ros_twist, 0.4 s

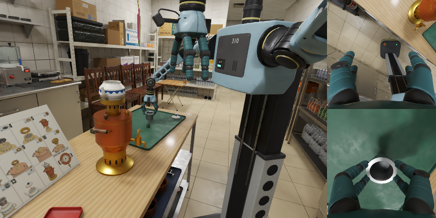R 317 -574 86, 0 0 -100, -91 41 0, 52, tips 19 -34 130, 19 35 131, -19 33 131, -19 -34 131. L 361 194 465, 0 0 -100, 0 -100 0, 112, tips 19 66 131, 19 -66 131, -19 -66 131, -19 66 131. Base. Camera 532 629 510, -24 -92 -31, -97 24 5

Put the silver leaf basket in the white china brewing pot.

right_twist: {linear: {x: 0.146, y: 0.094, z: 0.158}, angular: {x: 0.00, y: 0.00, z: 0.00}}
right_gripper: {position: 0.038}
right_thumb: {thumb_x: 0.002, thumb_y: -0.003, thumb_z: 0.000}
right_index: {index_x: 0.000, index_y: 0.002, index_z: 0.002}
right_middle: {middle_x: 0.000, middle_y: 0.003, middle_z: 0.002}
right_ring: {ring_x: 0.000, ring_y: 0.000, ring_z: 0.000}
left_twist: {linear: {x: 0.000, y: 0.000, z: 0.000}, angular: {x: 0.00, y: 0.00, z: 0.00}}
left_gripper: {position: 0.112}
left_thumb: {thumb_x: 0.000, thumb_y: 0.000, thumb_z: 0.000}
left_index: {index_x: 0.000, index_y: 0.000, index_z: 0.000}
left_middle: {middle_x: 0.000, middle_y: 0.000, middle_z: 0.000}
left_ring: {ring_x: 0.000, ring_y: 0.000, ring_z: 0.000}
cmd_vel: {linear: {x: 0.000, y: 0.000}, angular: {z: 0.000}}
